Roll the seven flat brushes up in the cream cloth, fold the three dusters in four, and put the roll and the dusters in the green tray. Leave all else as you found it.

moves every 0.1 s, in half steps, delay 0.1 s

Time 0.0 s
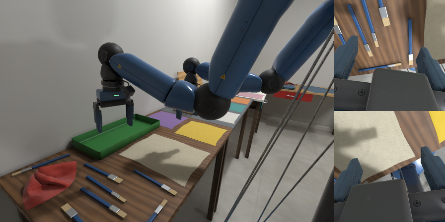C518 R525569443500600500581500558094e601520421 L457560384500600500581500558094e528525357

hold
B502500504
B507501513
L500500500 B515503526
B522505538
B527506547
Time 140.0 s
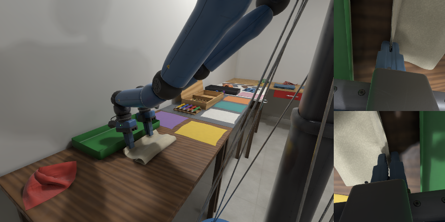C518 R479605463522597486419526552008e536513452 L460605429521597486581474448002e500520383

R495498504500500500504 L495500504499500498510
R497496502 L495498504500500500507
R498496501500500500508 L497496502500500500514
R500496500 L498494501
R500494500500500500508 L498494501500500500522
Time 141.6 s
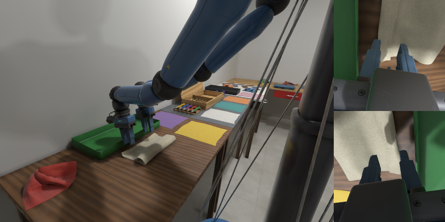C518 R478599464521597487418525552033e538515452 L458600430521597487582475448032e500520383

R500476500501500502500 L500474500501500502500
R500480497502500503514 L501480502501500502511
R504484495504500505500 L506484501504500505500
R511486492503500508511 L514488495505500506511
R521490484503500508500 L524490492506500508500
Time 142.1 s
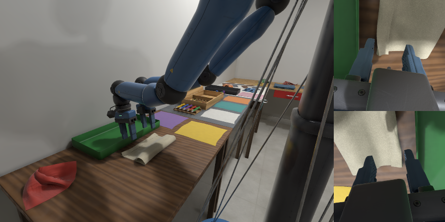C518 R479593463516598489417519553057e546521449 L459593430517598489583480447057e505524379

R529490478506500508511 L534490489504500509511
R535492477507500510500 L539492486504500509500
R538494477504500509512 L541492485506500508512
R535494477504500509500 L539494486506500508500
R530496477506500508504 L536498488506500508504
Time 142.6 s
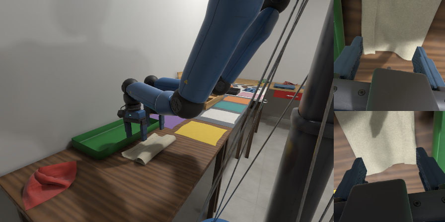C518 R487591457508599494416510554081e558529444 L469591426509599494584489447080e514530371

R528504481505500506500 L533504488505500506500
R527510482504500505505 L532510489503500508505
R527514482504500505500 L529514488502500506500
R525516484504500505504 L526518488504500505504
R519516486502500506500 L520516493504500505500
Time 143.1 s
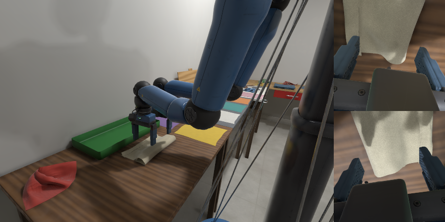C518 R495593452503600499416503554094e571534440 L477593423502600498584497446094e524534362

R513512490501500504500 L514510495502500503500
R506506495501500502500 L506506498
hold
L500500500
hold
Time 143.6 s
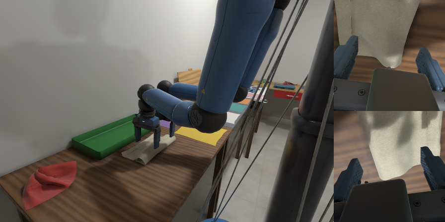C518 R497596450500600500416500554094e576535439 L480596422500600500584499446093e527535358

hold
R500504500 L502504499
R500510500 L502510499
R500516500 L500516500
R500522500 L500522500501500502500
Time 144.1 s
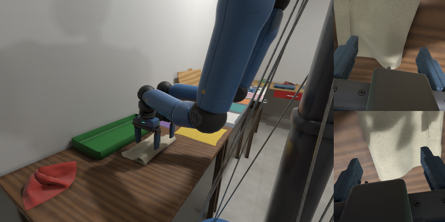C518 R497598450500600500416500554094e576535439 L480598422501600500584499446093e527535358

R500526500 L502524499
R500524500 L502526499
R500522500 L501524502
R500520500 L500520500
R500518500 L500516500
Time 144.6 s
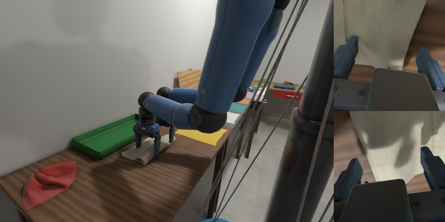C518 R497604450500600500416500554094e575535439 L480604422500600500584500446093e527535358

R500514500 L500512500
R500512500 L500512500
R502512499 L500512500
R500510500 L500510500
R500508500 L500508500
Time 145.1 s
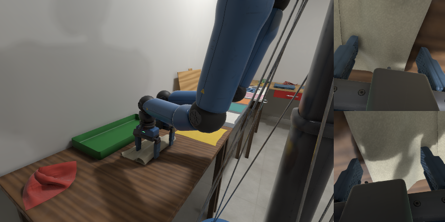C518 R497608450500600500416500554094e575534439 L480608422500600500584500446093e527535359

R500506500 L500506500
hold
R500500500
R500500500500500500496 L502500499500500500496
R502500499
hold
